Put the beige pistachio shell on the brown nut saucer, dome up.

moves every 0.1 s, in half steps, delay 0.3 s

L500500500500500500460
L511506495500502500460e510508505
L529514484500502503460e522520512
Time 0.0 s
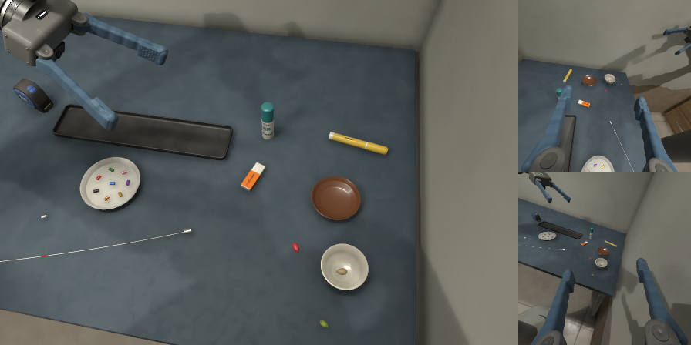C560 R528597232500542591592465516124e507606101 L455606347583545467467492406124e339608322

L555526470500506506500e536520524
L576536458500508508460
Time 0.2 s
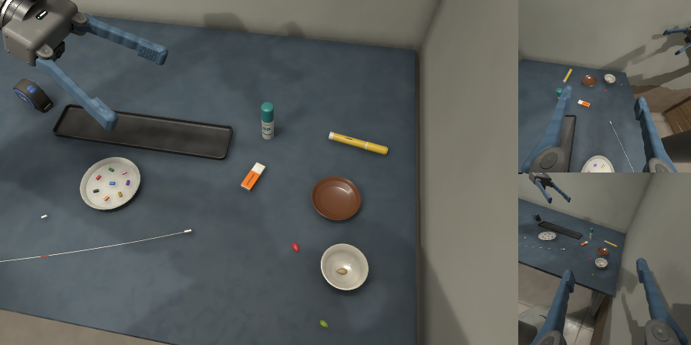C560 R528597232500542591592465516124e507606101 L455606347583545466467492406124e339608322

L593544450501510510460
L602548445501510510460
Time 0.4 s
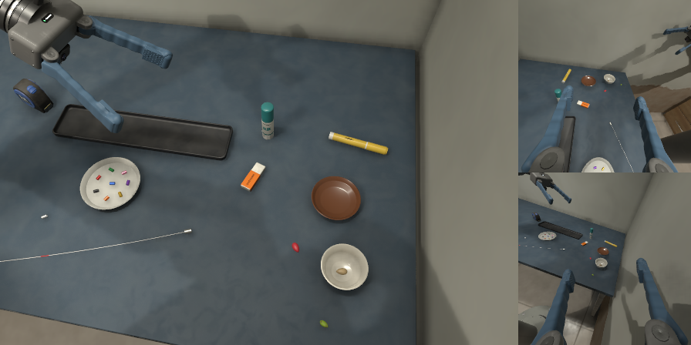C560 R528597232500542591592465516124e507606101 L458608345582546465466491407100e342610323

L605550442501510510464
L605552442500510511500
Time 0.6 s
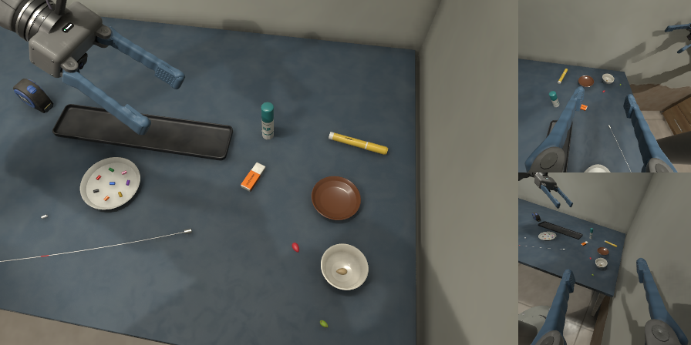C560 R528597232500542591592465516124e507606101 L466611341579548463463490408066e346610327

L605556442500510511500
L606558443500510511500
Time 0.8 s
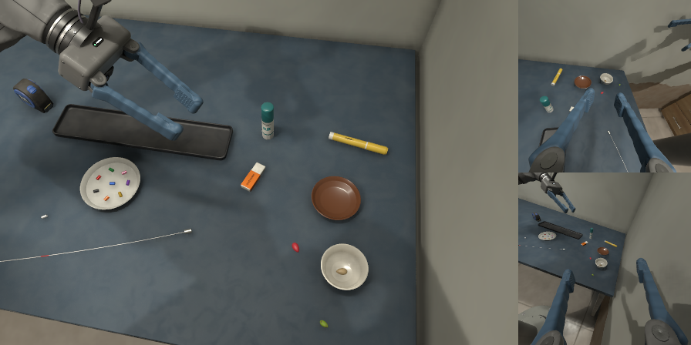C560 R528597232500542591592465516124e507606101 L474615336577551461460489409030e351608332

L603562443500510508500
L602564445500510508500
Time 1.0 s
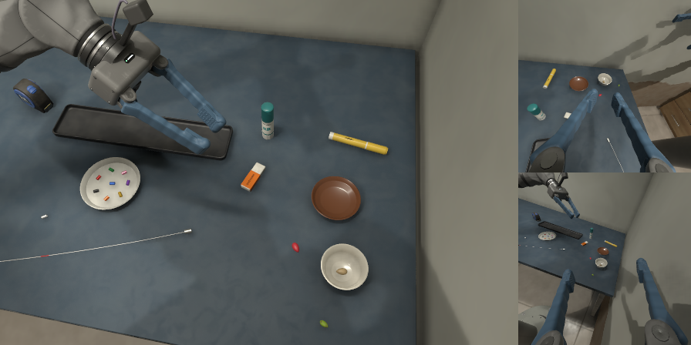C560 R528597232500542591592465516124e507606101 L481618333574553459458488410030e354606335

L583558454500508508500
L560546471
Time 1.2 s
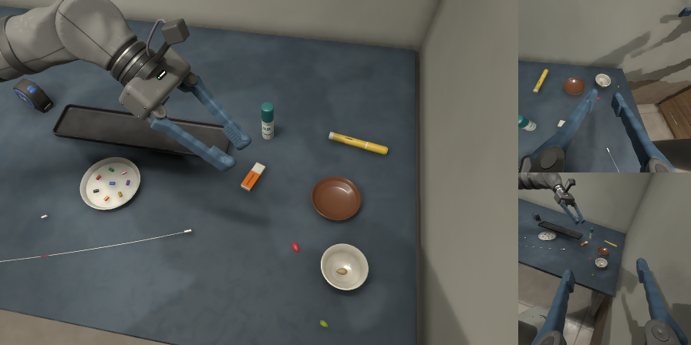C560 R528597232500542591592465516124e507606101 L490623328571555456456486411030e360603341

L537532481501502504500
L527524488e539448518
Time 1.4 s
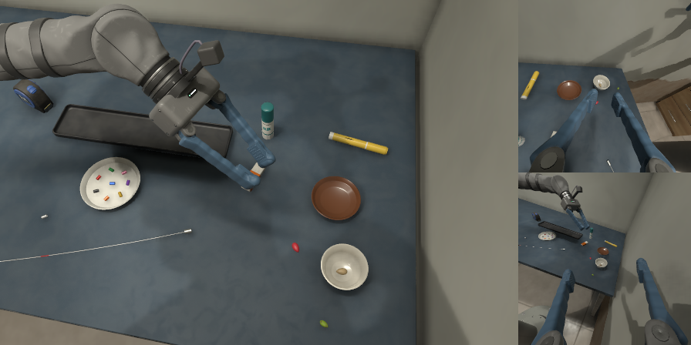C560 R528597232500542591592465516124e507606101 L500630322567557453453484413030e373593350

L524522491500500503500e534472512
L524522491500500503500e531502507
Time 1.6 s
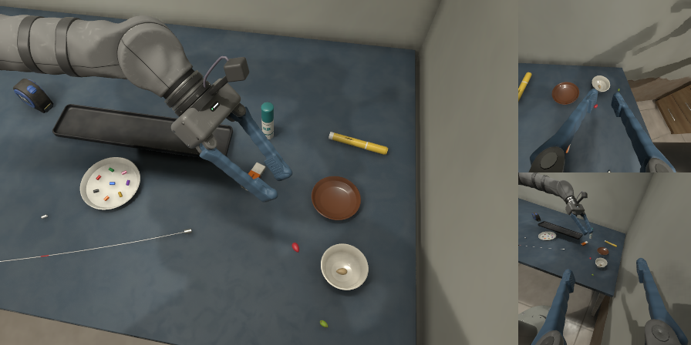C560 R528597232500542591592465516124e507606101 L503632321566558453452484414030e376589351

L524522491500502503500e528536501
L530526485500504503500e533568494
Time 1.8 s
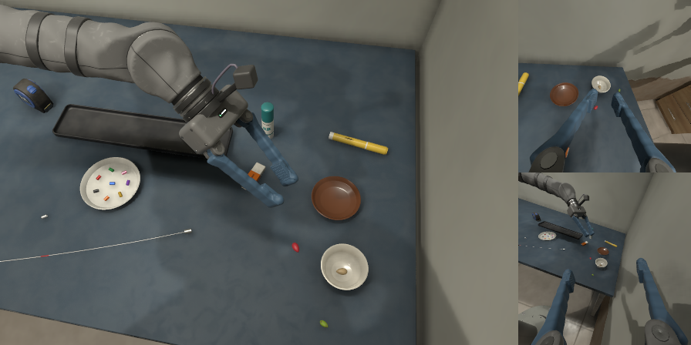C560 R528597232500542591592465516124e507606101 L506634319565559452452484414030e380583354

L547544474500506506500e553604486
L566566465501508507500
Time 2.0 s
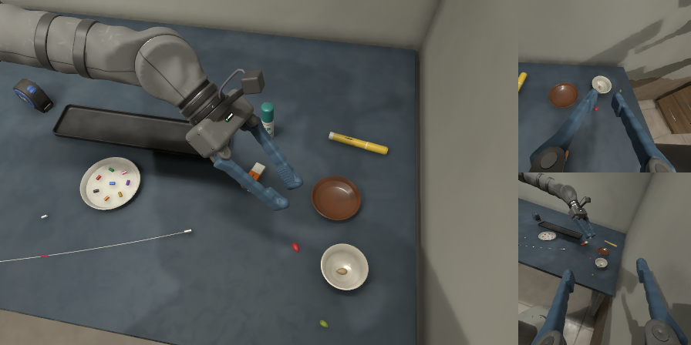C560 R528597232500542591592465516124e507606101 L507636319565559452452483414030e382584354

L578580457501510510500
L575582457501510510500
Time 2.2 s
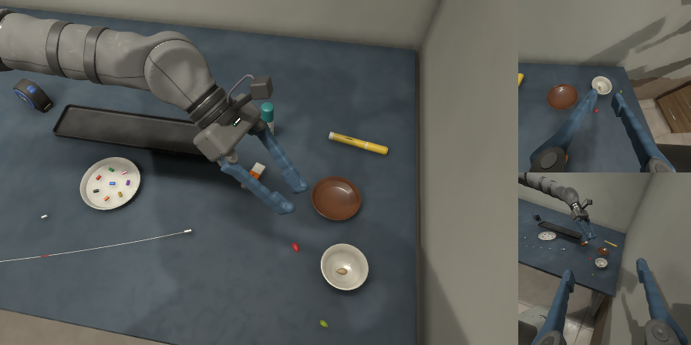C560 R528597232500542591592465516124e507606101 L509638318564560451451483414030e384588354

L560570465501508507500
L545556474501504507500
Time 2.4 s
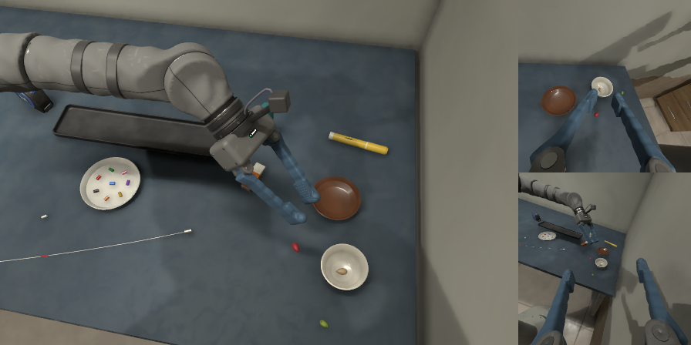C560 R528597232500542591592465516124e507606101 L515644315561561450449482416030e389598352

L526534487
hold
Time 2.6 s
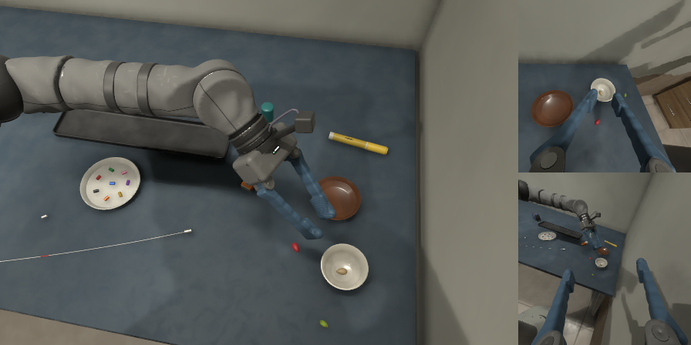C560 R528597232500542591592465516124e507606101 L523652311557563447447480418030e402610349

hold
hold
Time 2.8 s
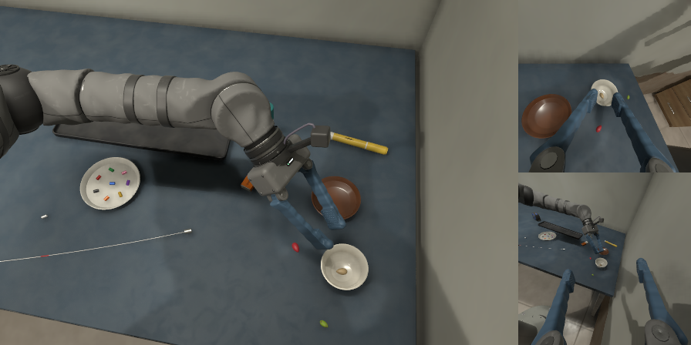C560 R528597232500542591592465516124e507606101 L525655309556564447446479418030e404612348

L503502500501502499500
L518514499500508500500
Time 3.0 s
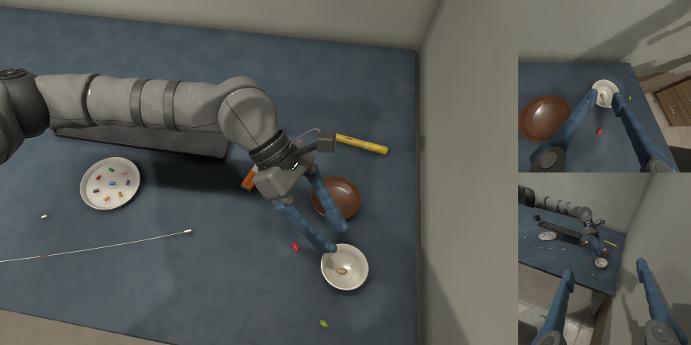C560 R528597232500542591592465516124e507606101 L526656309556564447447479418030e406613347

L537532498500514500500
L554552496500518500500
L560568493500518500500
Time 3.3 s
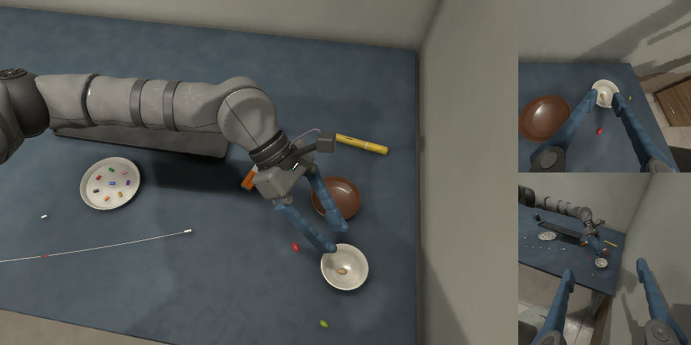C560 R528597232500542591592465516124e507606101 L526656309556564447447479418030e406613347

L548566490500514500500
L534554490
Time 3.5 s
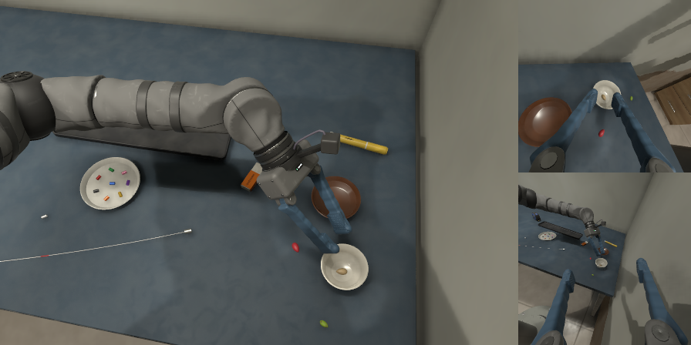C560 R528597232500542591592465516124e507606101 L528658309554564446444479420030e409615346

L517532492
L507516496
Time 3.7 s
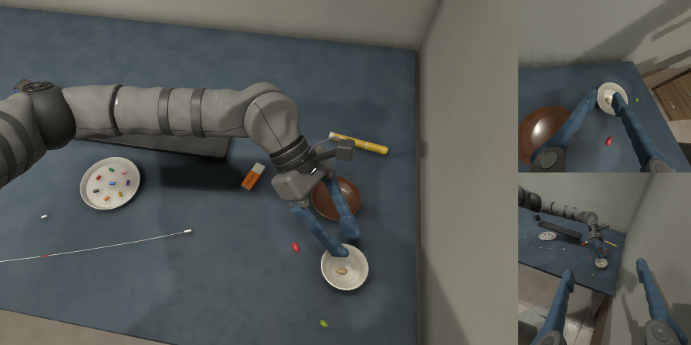C560 R528597232500542591592465516124e507606101 L533663309551564442439479423030e416618343

L501506499
L500502500501500499470
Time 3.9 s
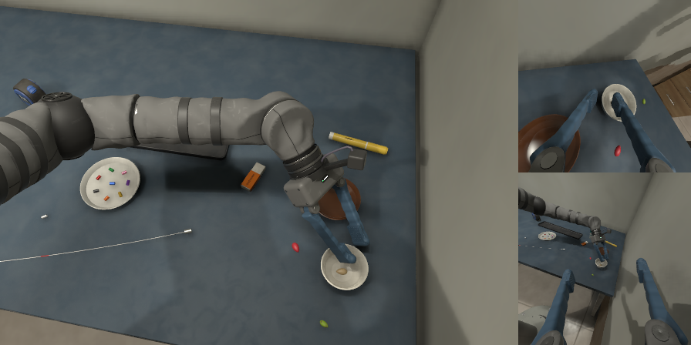C560 R528597232500542591592465516124e507606101 L537669307549564440437479426030e422621340

hold
hold
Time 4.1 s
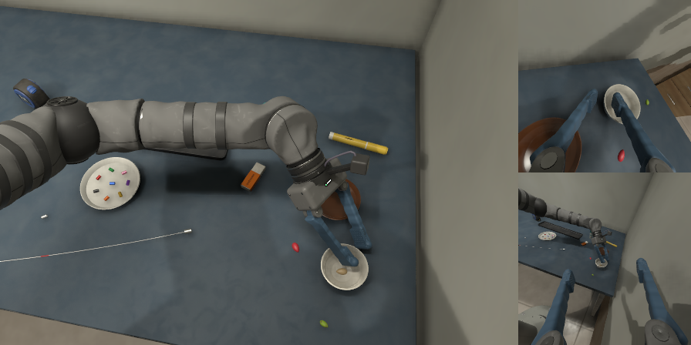C560 R528597232500542591592465516124e507606101 L537670307549564441437479426030e423621340

hold
hold
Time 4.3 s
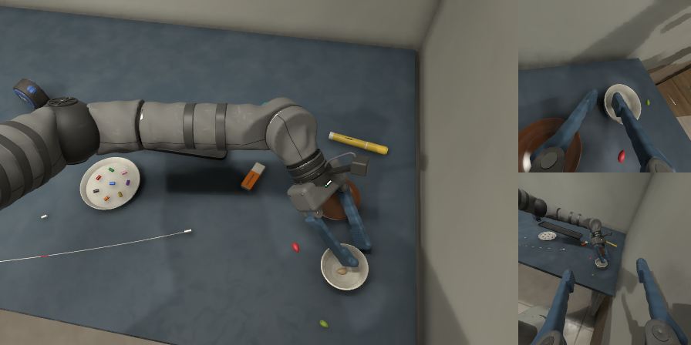C560 R528597232500542591592465516124e507606101 L537670307549564441437479425030e423621340

hold
hold
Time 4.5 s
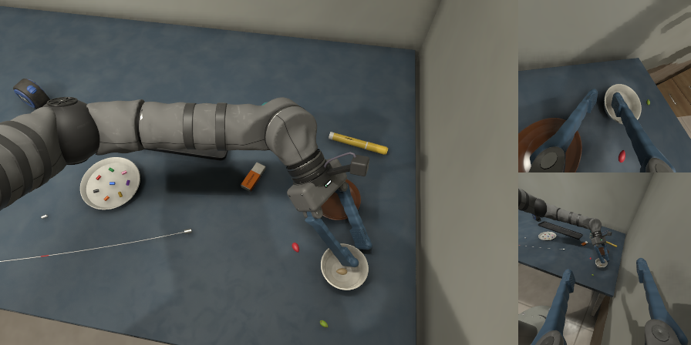C560 R528597232500542591592465516124e507606101 L537670307549564441437480425021e422621340

hold
L500494500504502502500
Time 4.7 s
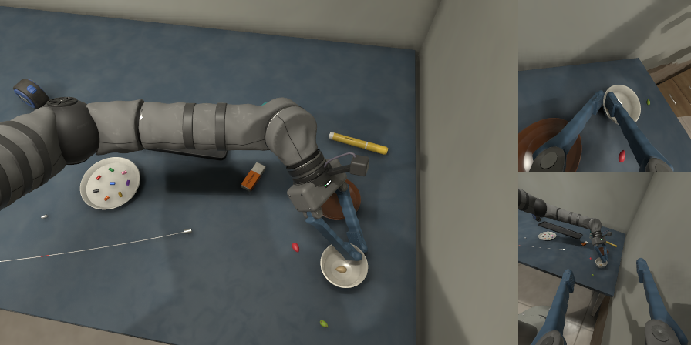C560 R528597232500542591592465516124e507606101 L537670307549564441437480425003e422621340

L503488500508506500500
L506482503518512499500
L511480506524516496500
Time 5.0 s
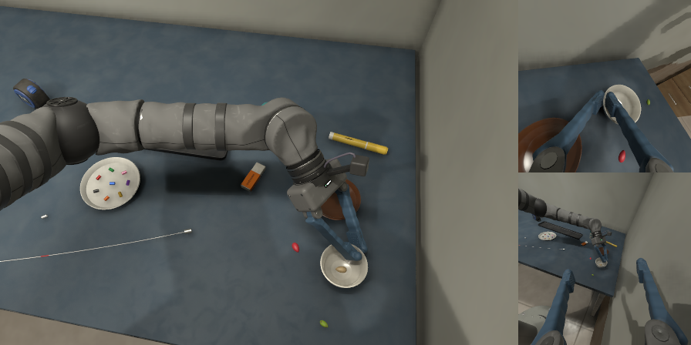C560 R528597232500542591592465516124e507606101 L537670307549564441437480425003e422621340

L512478513531520495500
L514476517536522494500
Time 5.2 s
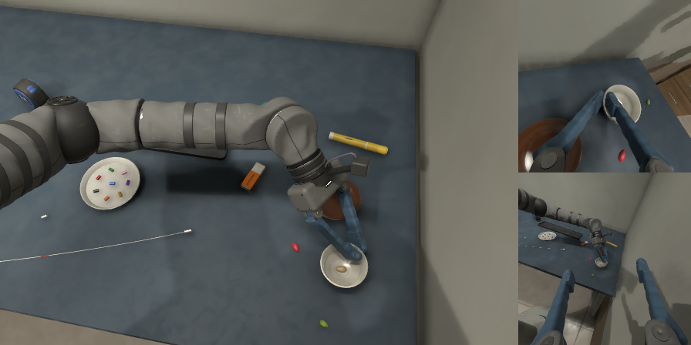C560 R528597232500542591592465516124e507606101 L538669307548566442435482426003e424620341

L515476524540524493500
L515476527541526491500
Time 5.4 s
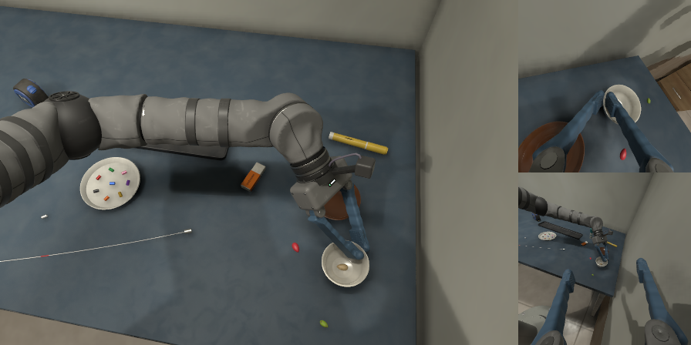C560 R528597232500542591592465516124e507606101 L538668308546570445432488428003e426617341

L515478533540526490500
L515480536539526488500
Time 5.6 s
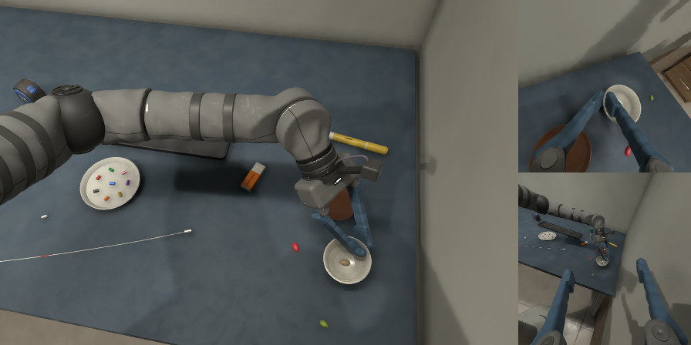C560 R528597232500542591592465516124e507606101 L540666309544574449427496432003e428614342

L513480540537526487500
L512480541539526485500
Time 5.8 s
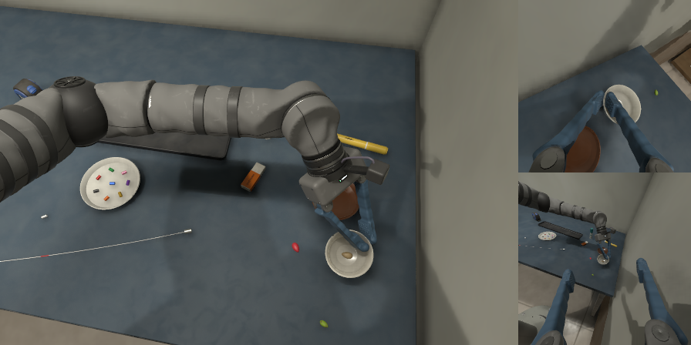C560 R528597232500542591592465516124e507606101 L541665311542578454423504436003e429612343

L510476543537526484500
L509476544536524483500
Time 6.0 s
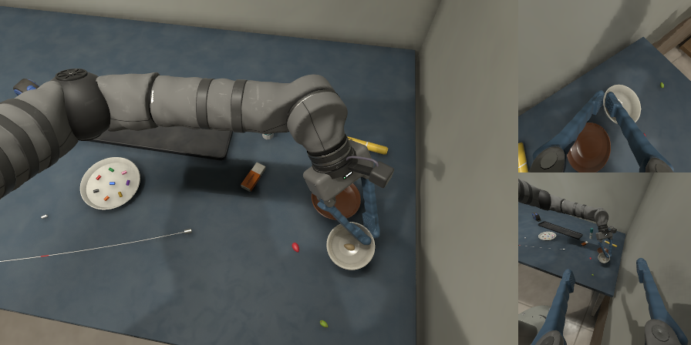C560 R528597232500542591592465516124e507606101 L542663314542581460419513443003e431610344

L507476545536524480500
L506480544536526480500
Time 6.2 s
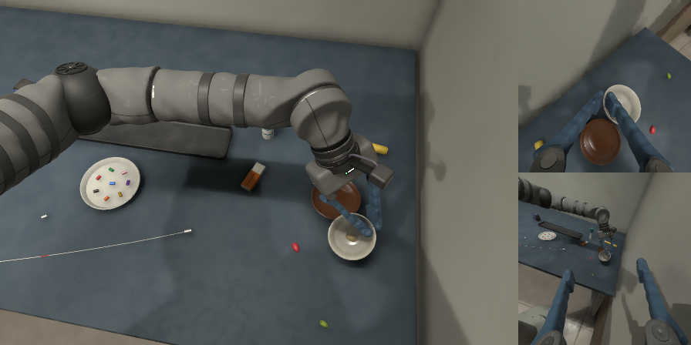C560 R528597232500542591592465516124e507606101 L543661318542584467415524453003e432606345

L504484543535526478500
L503490541533526477500
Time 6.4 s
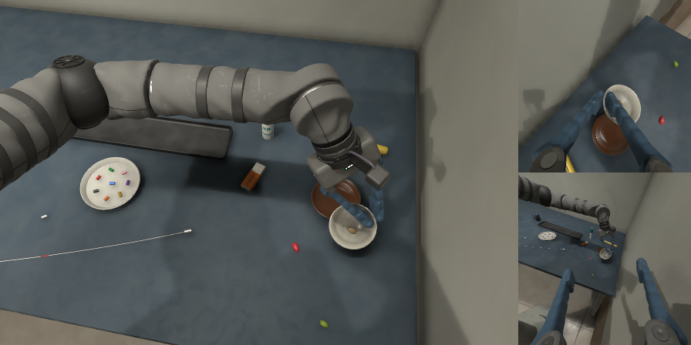C560 R528597232500542591592465516124e507606101 L543659321544585471414531460003e431605346

L499496537532526475500
L498500535530526474500
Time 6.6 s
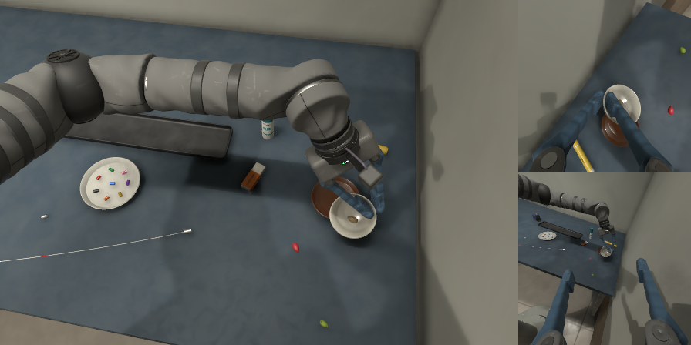C560 R528597232500542591592465516124e507606101 L544658324547585477413540470003e430603347

L496502531530524474500
L494504528529524472500
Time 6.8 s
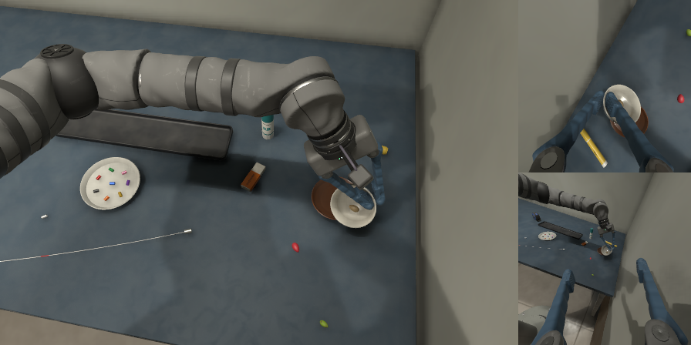C560 R528597232500542591592465516124e507606101 L544656328551584481414547481003e428602348

L491504522529524470500
L487502518528526468500
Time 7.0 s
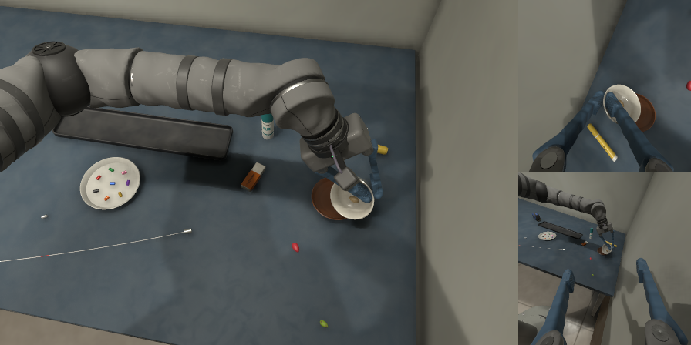C560 R528597232500542591592465516124e507606101 L544656331555582485417555492003e425602349

L484502509526526470500
L484502504525526468500
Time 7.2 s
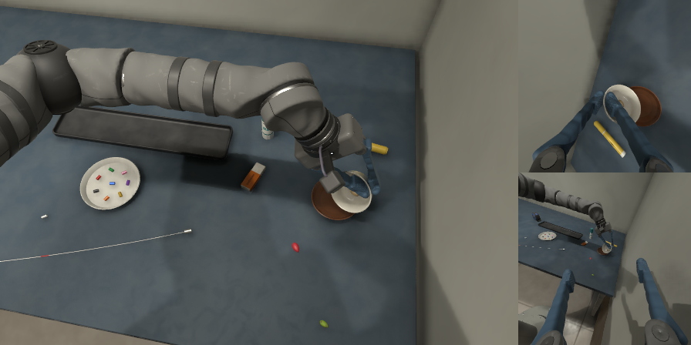C560 R528597232500542591592465516124e507606101 L544657334562578488422563505003e419603350

L482502495524526467500
L480502491522526465500
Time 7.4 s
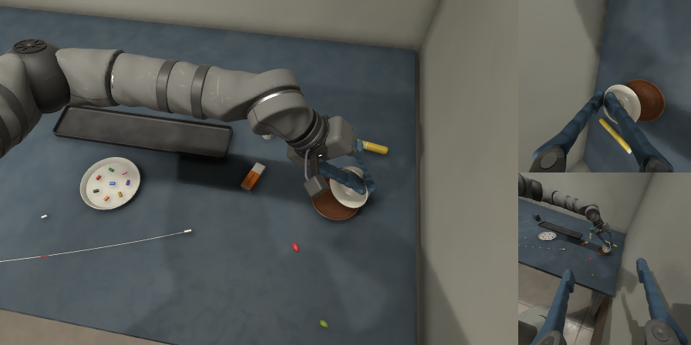C560 R528597232500542591592465516124e507606101 L543657335568573490429568516003e414603351

L479500487522522465500
L478498485521516464500
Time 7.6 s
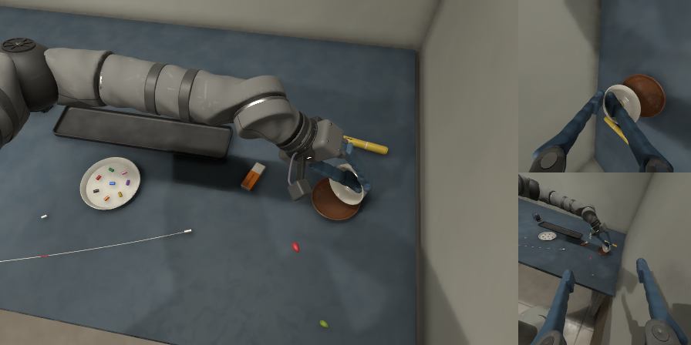C560 R528597232500542591592465516124e507606101 L542657336572569490435572524003e412603351

L478498485519510465500
L479498487518506467500
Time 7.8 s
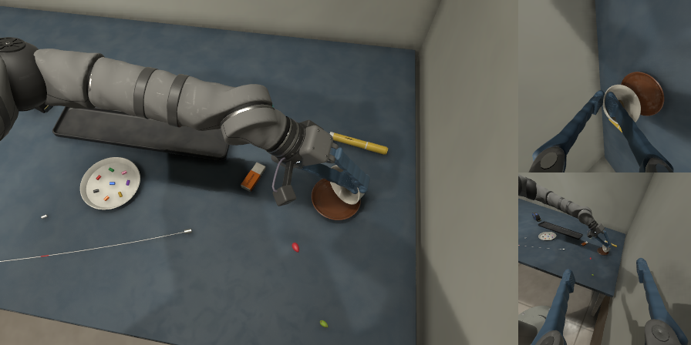C560 R528597232500542591592465516124e507606101 L540657335577562489444576533003e408603351

L483500488515504472500e455552476
L489500491512502478500
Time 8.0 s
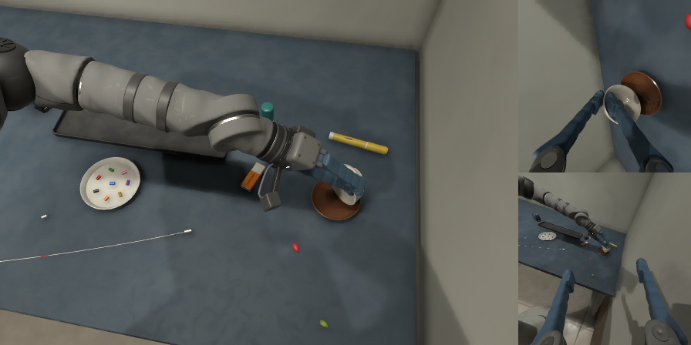C560 R528597232500542591592465516124e507606101 L538657334583555488453578541003e404603352

L492500497
hold
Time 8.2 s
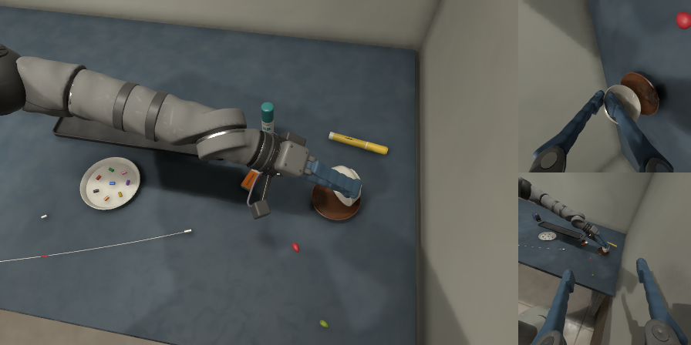C560 R528597232500542591592465516124e507606101 L536657332588546489464580547003e398607350

hold
hold
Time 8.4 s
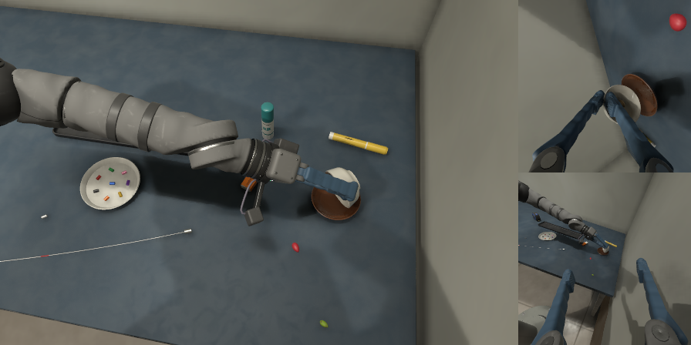C560 R528597232500542591592465516124e507606101 L535657332590542490468581550003e396610349

hold
L504496502497500506500
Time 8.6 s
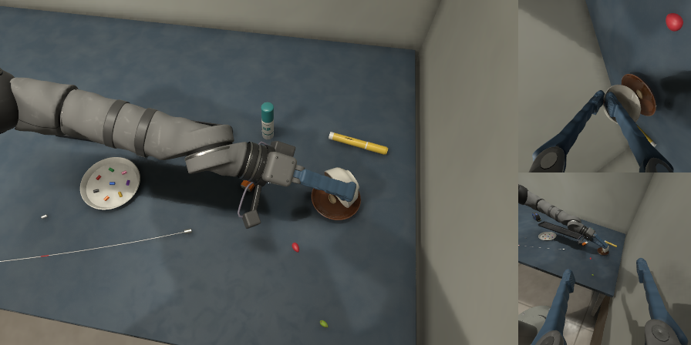C560 R528597232500542591592465516124e507606101 L535657332591539491470581551003e394612347

L508494503494500511500
L513490507490500521500
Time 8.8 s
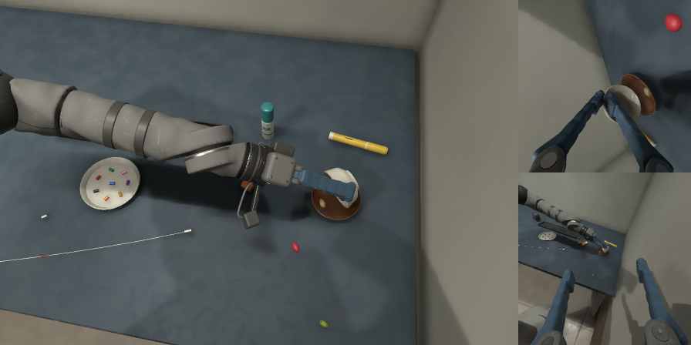C560 R528597232500542591592465516124e507606101 L535657332591539491470581551003e394612347

L515492510485498528500
L519494515482494533500
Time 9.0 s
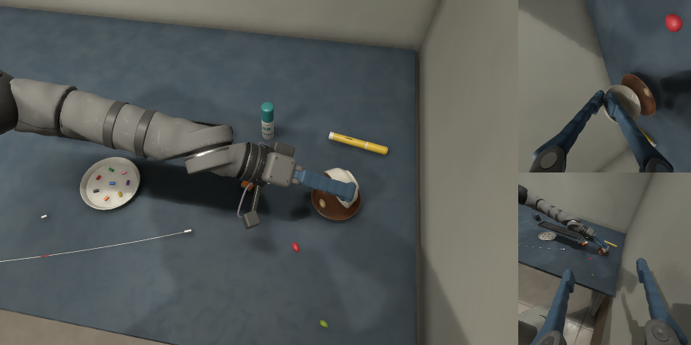C560 R528597232500542591592465516124e507606101 L535657332591540491470581551003e395612348

L519498515479490536500
L521500513479484536500
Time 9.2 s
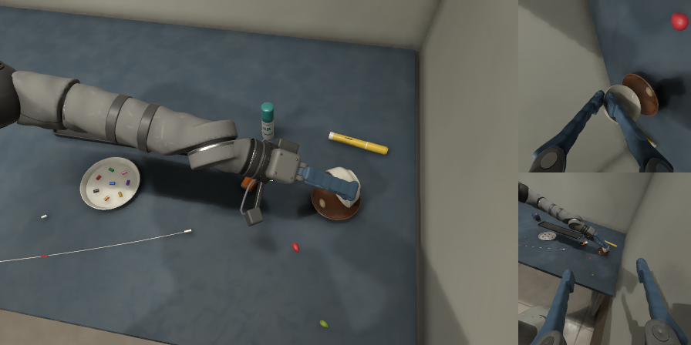C560 R528597232500542591592465516124e507606101 L536656332589545489465581548003e399606350

L521500513479478536500
L520500509478476535500
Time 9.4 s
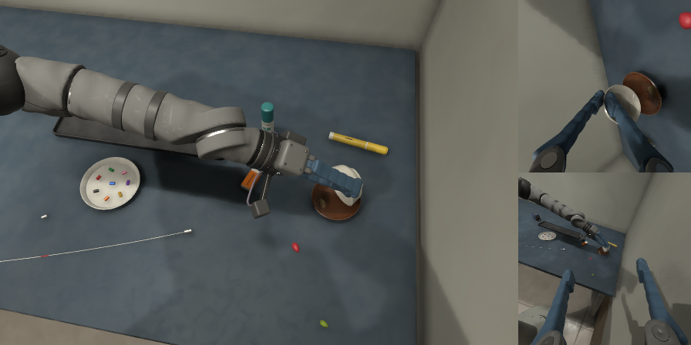C560 R528597232500542591592465516124e507606101 L538656334584553488456579543003e403603352

L518500505476474533500
L514500498475474532500
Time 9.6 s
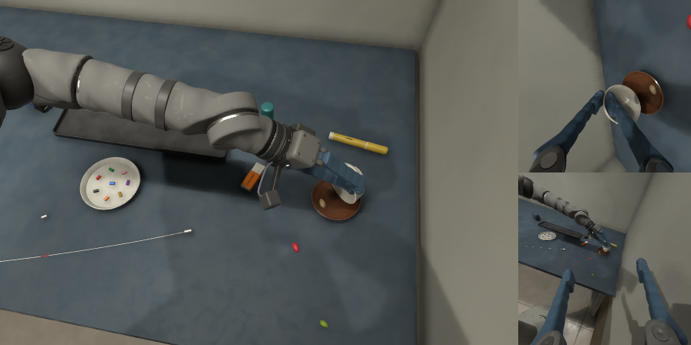C560 R528597232500542591592465516124e507606101 L540656335579560488447577535003e407602352

L513500490475474532500
L510500482474474530500
